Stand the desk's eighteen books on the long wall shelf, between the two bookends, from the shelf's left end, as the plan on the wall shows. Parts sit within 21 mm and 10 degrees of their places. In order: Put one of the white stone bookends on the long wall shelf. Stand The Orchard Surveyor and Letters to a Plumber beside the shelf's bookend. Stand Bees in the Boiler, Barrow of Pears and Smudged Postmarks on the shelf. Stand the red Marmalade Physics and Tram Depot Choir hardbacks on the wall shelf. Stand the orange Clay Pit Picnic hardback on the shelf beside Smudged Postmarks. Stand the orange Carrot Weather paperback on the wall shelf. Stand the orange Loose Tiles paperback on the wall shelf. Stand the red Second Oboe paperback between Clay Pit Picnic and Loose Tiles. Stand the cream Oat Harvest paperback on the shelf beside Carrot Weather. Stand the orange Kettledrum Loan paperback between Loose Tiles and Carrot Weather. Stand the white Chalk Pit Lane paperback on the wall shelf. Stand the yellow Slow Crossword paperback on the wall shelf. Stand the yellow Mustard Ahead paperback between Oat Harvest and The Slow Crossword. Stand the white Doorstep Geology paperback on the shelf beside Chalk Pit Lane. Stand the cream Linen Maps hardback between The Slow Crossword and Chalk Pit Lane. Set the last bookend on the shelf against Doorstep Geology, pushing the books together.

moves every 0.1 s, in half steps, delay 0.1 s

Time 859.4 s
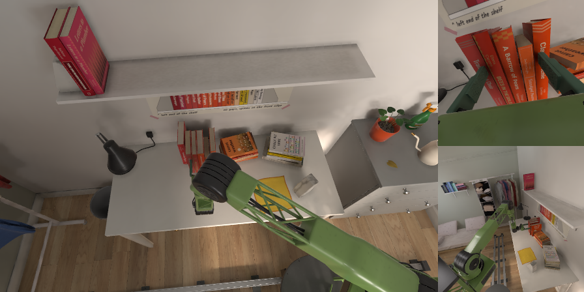C560 R477791404492500600600500508104e501677331

R494500554
R495500550
R498500544
R498500526
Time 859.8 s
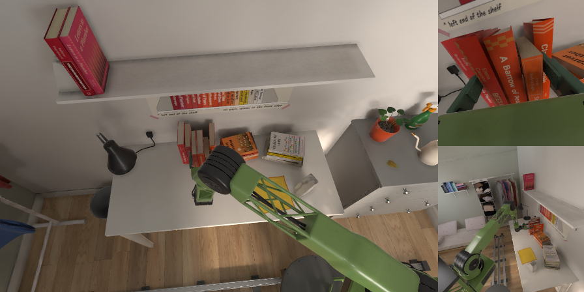C560 R476791416492500600600500508104e504679338

hold
hold
R500500500500500500469
hold
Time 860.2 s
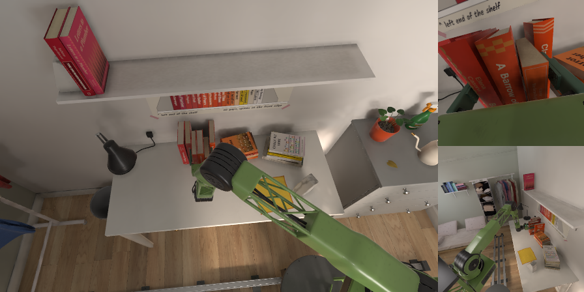C560 R476791419492500600600500508104e506679340

hold
hold
hold
hold
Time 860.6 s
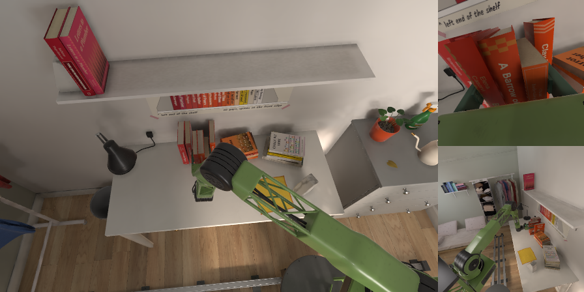C560 R476791419492500600600500508084e506679340

hold
hold
hold
hold
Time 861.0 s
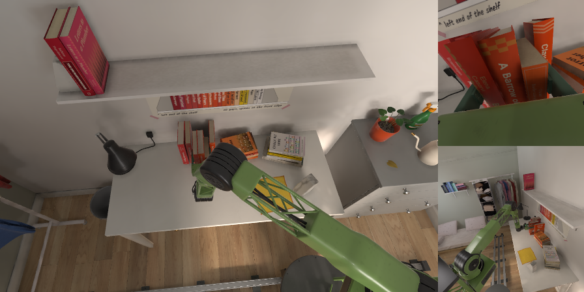C560 R476791419492500600600500508083e506679340

hold
hold
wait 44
R501478490
R501452478
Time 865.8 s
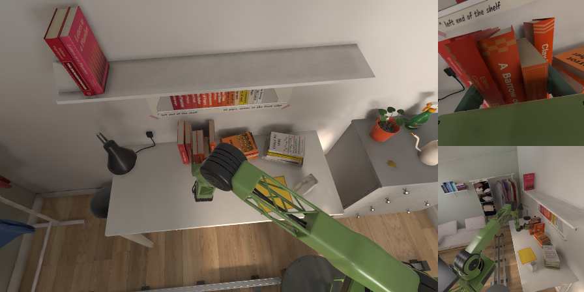C560 R475791419492500600600500508083e506679340

R501418462
R503402452
R505400448
R504396444
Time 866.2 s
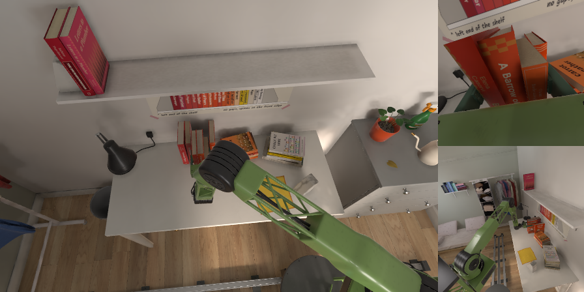C560 R476778412492503600600499508083e506665333

R502394444
R504394446
R499394449
R495392453
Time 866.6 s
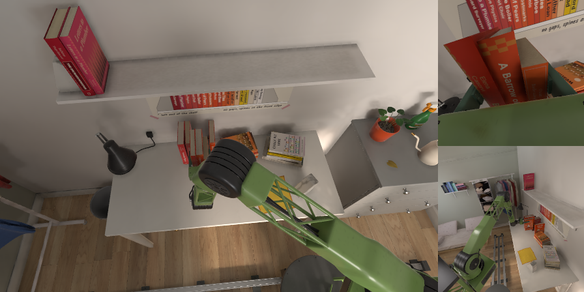C560 R477758399492503600600499508083e509645322

R486390460
R478386469
R474386472
R472388472
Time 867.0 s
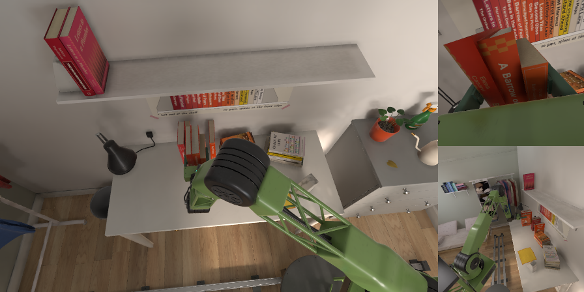C560 R474737391492503600600499508083e514626311

R474388472
R473388474
R473388476
R470390482
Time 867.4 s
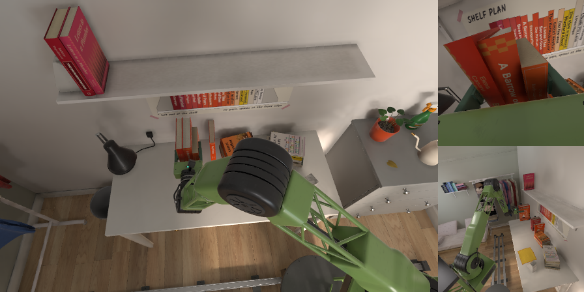C560 R468714385492503600600499508083e522610301

R470390486
R467390487
R467388489
R467388493
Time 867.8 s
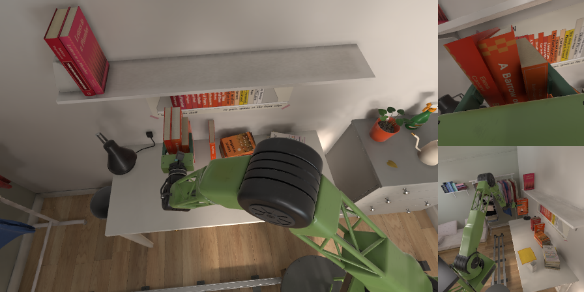C560 R461692381492502600600499508083e531597293

R466390495
R466392497
R466390497
R466390497
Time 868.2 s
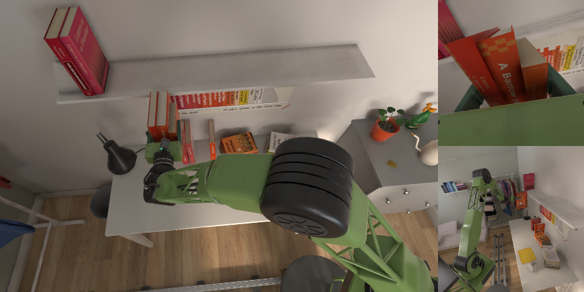C560 R454669380492502600600499508083e538588288

R466390497
R466390497
R466390499
R466390499
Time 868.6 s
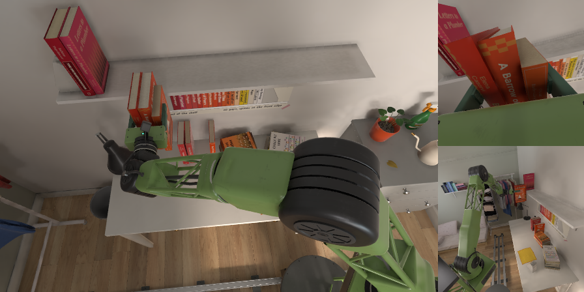C560 R446647380492502600600499508083e543583284

R466394497
R468404497
R476422497
R486444498
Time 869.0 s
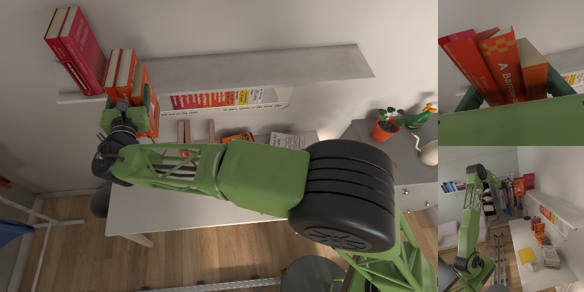C560 R438625380492502600600499508083e545581282

R494468499
hold
hold
hold
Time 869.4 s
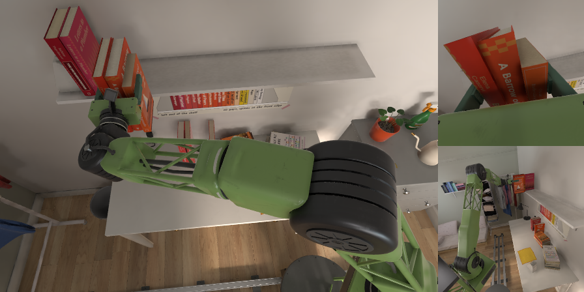C560 R436619380492502600600500508083e545581282

R502492498
hold
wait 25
R499494522
R497496548
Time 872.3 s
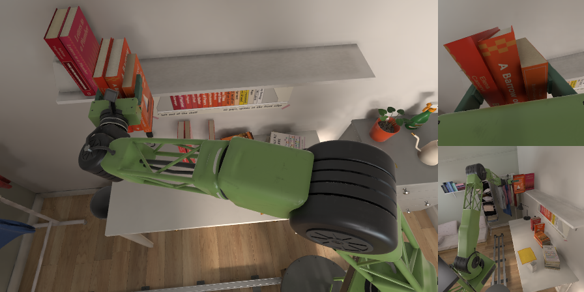C560 R436619380492502600600500508083e545581282

R495498578504500501500
R492498596
R494498602
R493500606
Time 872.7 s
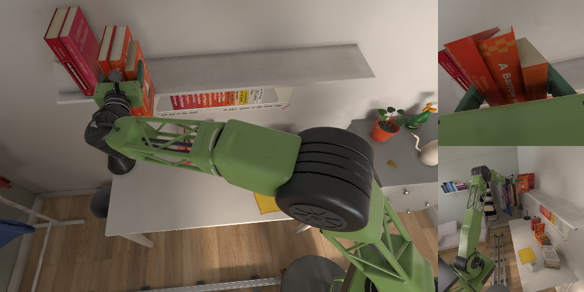C560 R434620398492502600600500508083e543585290

R491500606
R492500602
R493504592
R495510576
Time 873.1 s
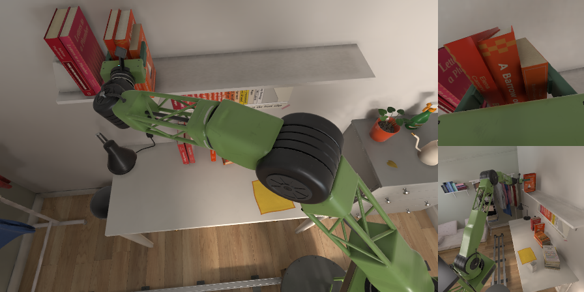C560 R432622421492502600600500508083e538594303

R497518546
R501522520
R502510502
hold
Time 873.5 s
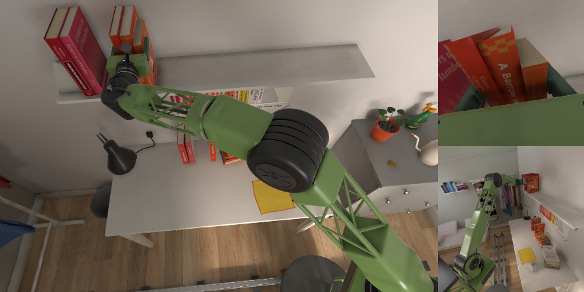C560 R432626430492500600600500508084e535600311

hold
hold
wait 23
R500504500498500500510
R500504500498500500507
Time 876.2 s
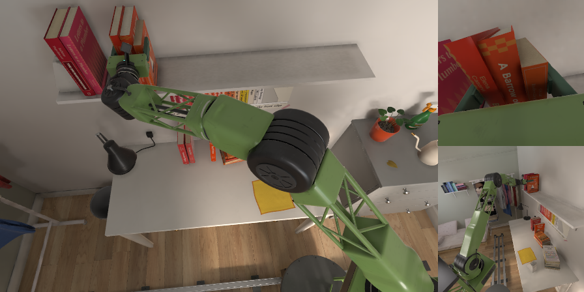C560 R432626430491500600600500509083e535601311

hold
R500500500
hold
R501498496
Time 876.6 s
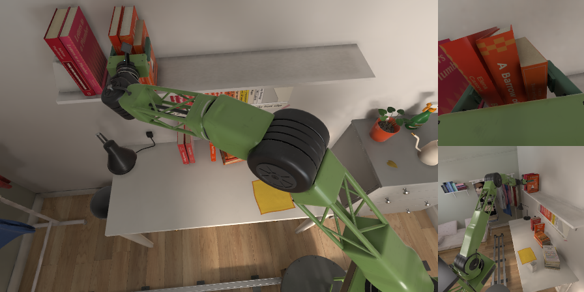C560 R432626430491500600600500509091e536600311

R501498476
R505498452
R506498426
R508500414
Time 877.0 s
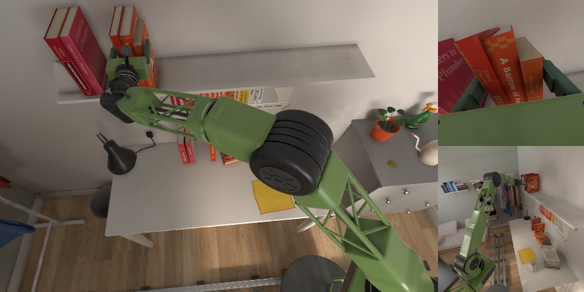C560 R432626424491500600600500509091e537598308

R508504412
R509510421
R510532443
R509554467
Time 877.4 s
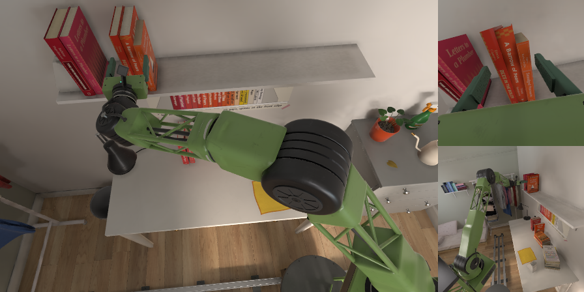C560 R434627406491500600600500509091e539590297

R508580485
R511598492500502500511
R515606492
R515608492500500500500
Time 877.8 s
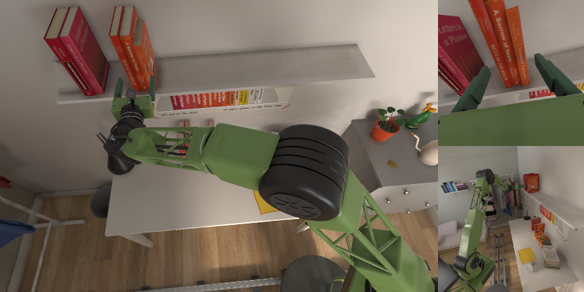C560 R436643401491500600600500509093e537592296

R513608494
R513606494
R513606494
R515606492
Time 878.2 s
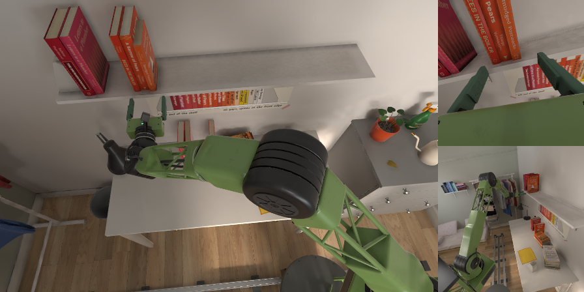C560 R439666399491500600600500509102e531599298

R515608492
R513608494
R513606494
R515606494
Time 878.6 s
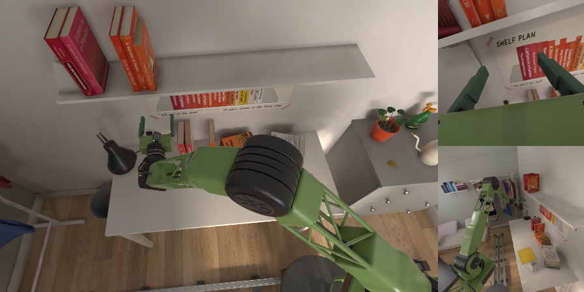C560 R443690397491500600600500509102e523608301

R515606492
R513606492
R513606492
R515606494
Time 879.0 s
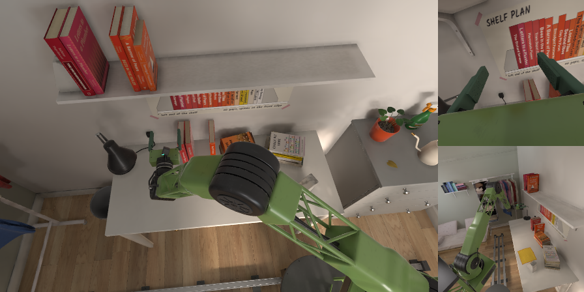C560 R446713396491500600600500509102e515621305

R515606494
R513606492
R513608492
R515606492
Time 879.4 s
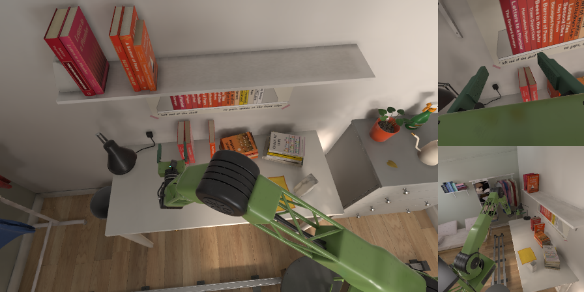C560 R449736394491500600600500509102e507636308

R515606494
R513606494
R513606492
R513606492
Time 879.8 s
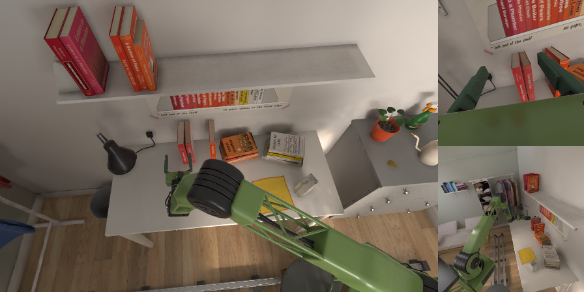C560 R452760392491500600600500509102e499654311

R513602492
R513596494
R511572495
R507548497
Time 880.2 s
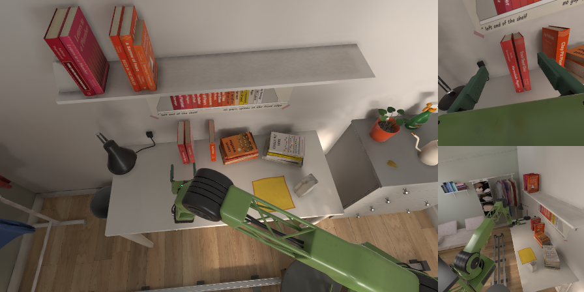C560 R455782391492500600600500508102e493672313

R504524499
hold
hold
hold
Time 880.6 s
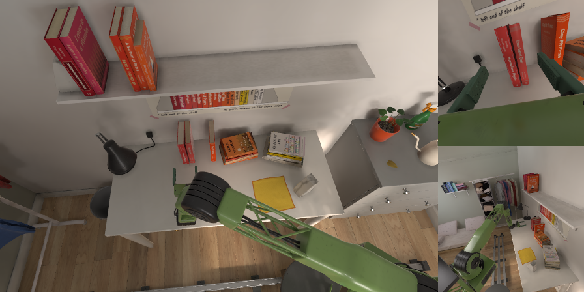C560 R456789390491500600600500509102e492678314

hold
hold
hold
R499500522500498500494
R497500548
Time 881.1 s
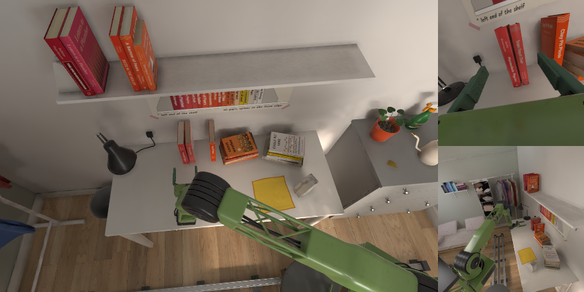C560 R456789391491500600600500509102e492678314

R496500574500496500500
R494500588500494500500
R494500598500494500500
R494500598500494500500
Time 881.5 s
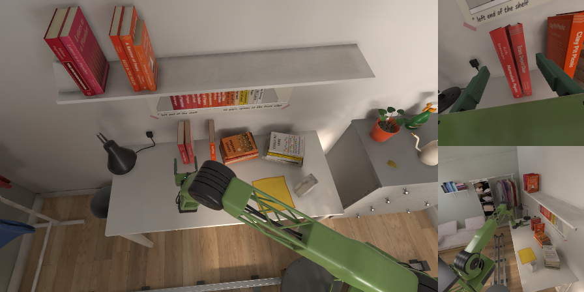C560 R455789408488500599599500512096e497680324

R491500590
R488500581
R487500577
R487500575
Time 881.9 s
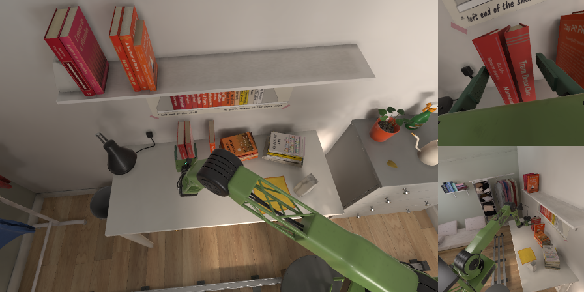C560 R453789427487500599599500513096e503684337

R491500563
R492502543
R497500520
R499500506
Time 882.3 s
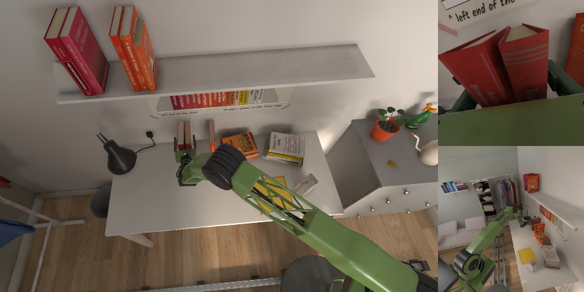C560 R451789439486500599599500514096e506688344

hold
R500502500500500500460
hold
hold
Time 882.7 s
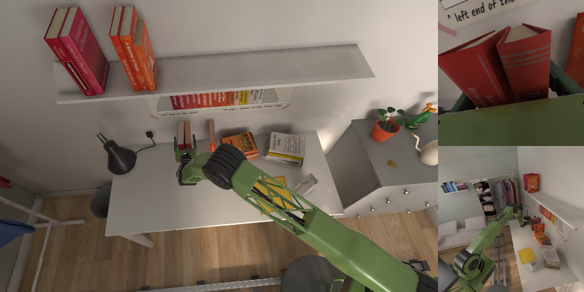C560 R451789439486500599599500514091e507688344

hold
hold
hold
hold
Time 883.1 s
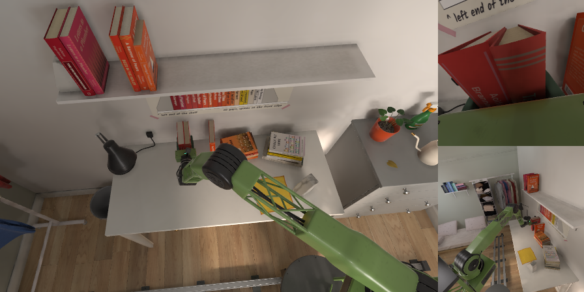C560 R451789439487500599599500513066e507688344

hold
hold
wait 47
R501478490
R503454478
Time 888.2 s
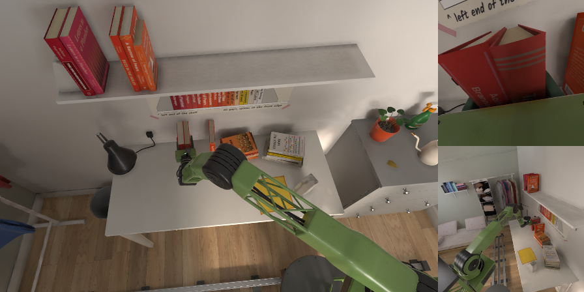C560 R451789439486500599599500514066e507688344

R504422460
R508408447
R508406441
R509402439
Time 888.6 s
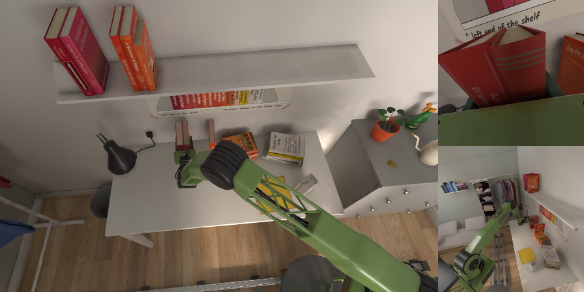C560 R453775429486502599599499514066e507674339

R509400439
R509402439
R505402438
R501400439
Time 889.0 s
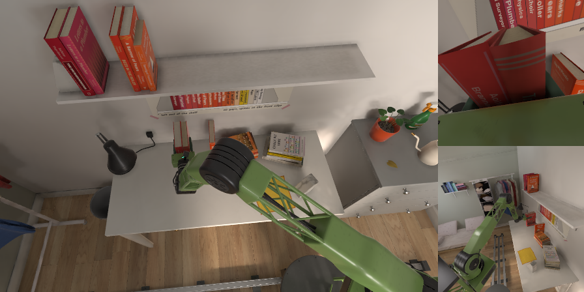C560 R454756416486502599599499514066e508654328

R492400442
R486400445
R479398447504502503500
R475396448
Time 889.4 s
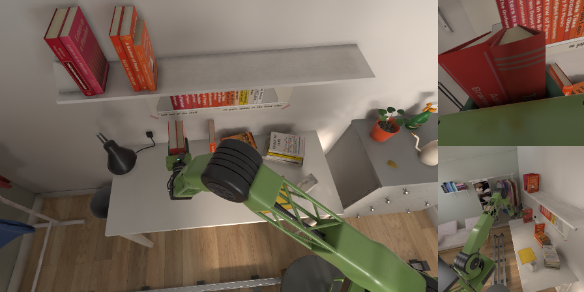C560 R452737403486502599599499514066e511636317

R473398448504502503500
R473400450504502501500
R473400450504502501500
R474398454504502503500
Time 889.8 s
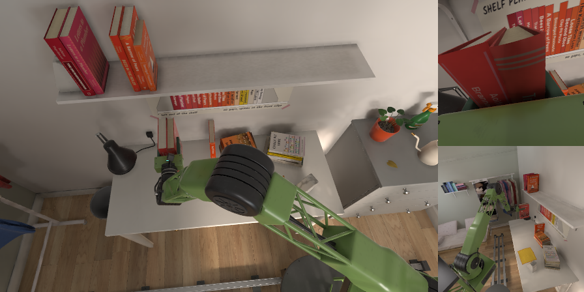C560 R446717392488502599599499512066e514622305

R473396460504502503500
R471396466
R467396473
R467394477504502503500
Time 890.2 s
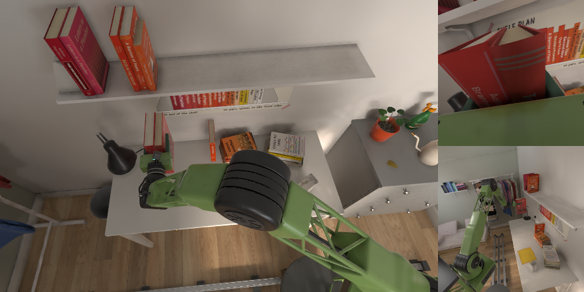C560 R440696384490501599599499510066e519610295

R468394483
R467394489
R467394493
R464392495
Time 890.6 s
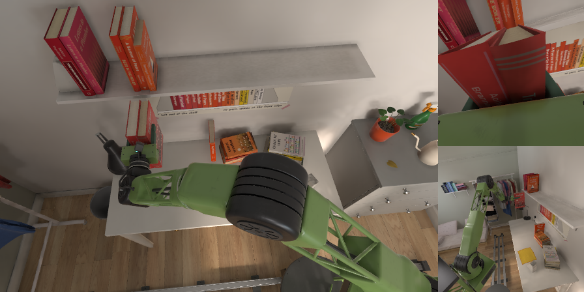C560 R433674381491501600600500509066e524602289

R464394497502500500500
R464394499
R466394499
R466394497
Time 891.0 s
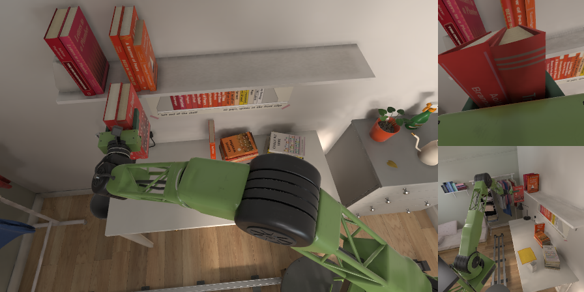C560 R424652380491502600600500509066e527598286

R466394497
R464396497
R466398497
R470406498504500501500
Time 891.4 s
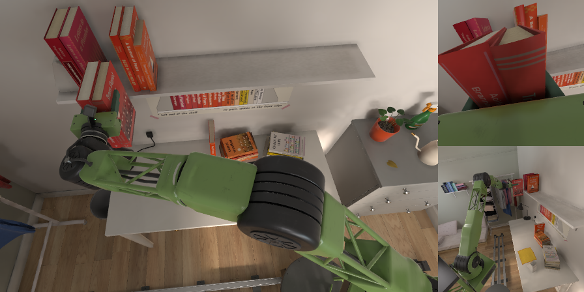C560 R417630380492502600600500508066e528596284

R478426499
R484448498
R492470499
hold
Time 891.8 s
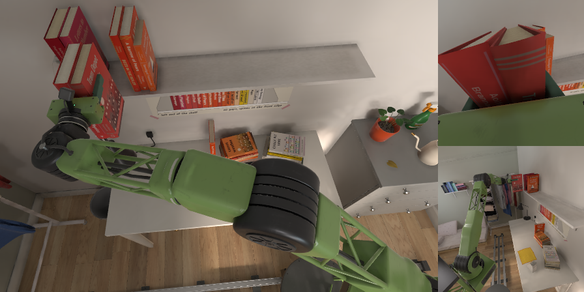C560 R412617380492501600600500508066e527598284

hold
hold
hold
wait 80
R499494522
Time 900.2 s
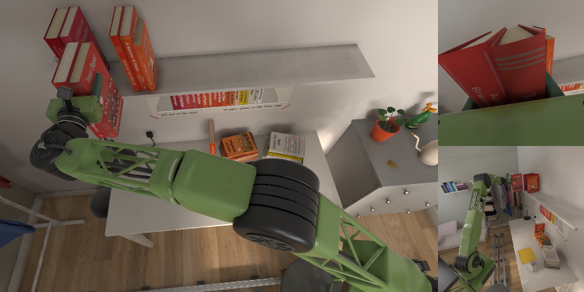C560 R412616380492501600600500508066e527598284

R497496552
R494500584
R492500600
R491502606
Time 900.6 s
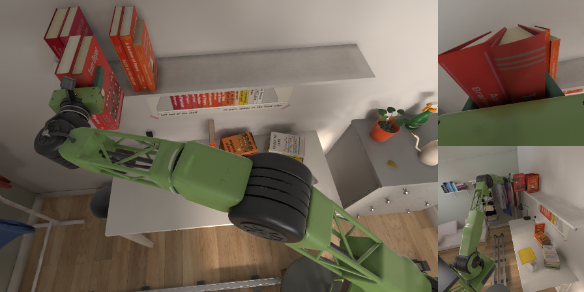C560 R411617390492501600600500508066e525602290

R493502608
R493500608
R493500608
R492506598
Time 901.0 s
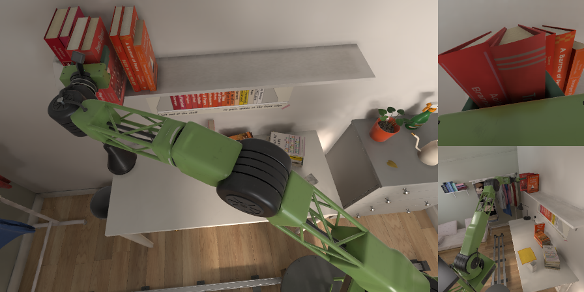C560 R409618414492501600600500508066e520614304

R494512582
R497520550
R501524524
R501514504
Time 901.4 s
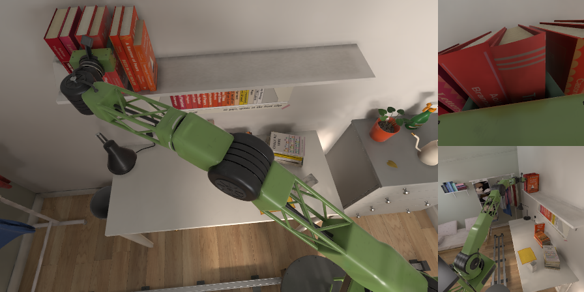C560 R407623432492501600600500508066e515627315

hold
hold
hold
hold
hold
